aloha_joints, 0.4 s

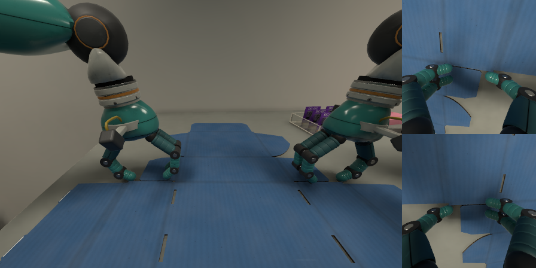R joints 61 66 -57 106 84 -80 -43, 437 -237 861, -1 14 -99, -7 99 15, 55, tips 0 -37 135, 12 36 136, -12 36 136. L joints 80 51 -76 104 84 -72 -18, 444 100 861, 2 -15 -99, -5 99 -15, 56, tips 0 37 134, 12 -36 136, -12 -36 136. Torso joints 478. Base. Head 0 25. Camera 200 0 1064, 91 0 -42, 0 -100 0
[1.394, 0.892, -1.325, 1.807, 1.458, -1.258, -0.317, 0.44, 0.000, 0.037, 0.134, 0.012, -0.036, 0.136, -0.012, -0.036, 0.136, 1.065, 1.152, -0.987, 1.851, 1.464, -1.391, -0.753, 0.44, 0.000, -0.037, 0.135, 0.012, 0.036, 0.136, -0.012, 0.036, 0.136, 0.478, 0.000, 0.000, 0.000, 0.000, 0.436]

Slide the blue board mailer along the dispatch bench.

[1.378, 0.906, -1.327, 1.854, 1.445, -1.249, -0.280, 0.47, 0.000, 0.040, 0.136, 0.012, -0.036, 0.136, -0.012, -0.036, 0.136, 1.039, 1.179, -0.981, 1.899, 1.468, -1.378, -0.732, 0.46, 0.000, -0.040, 0.136, 0.012, 0.036, 0.136, -0.012, 0.036, 0.136, 0.477, 0.000, 0.000, 0.000, -0.001, 0.436]
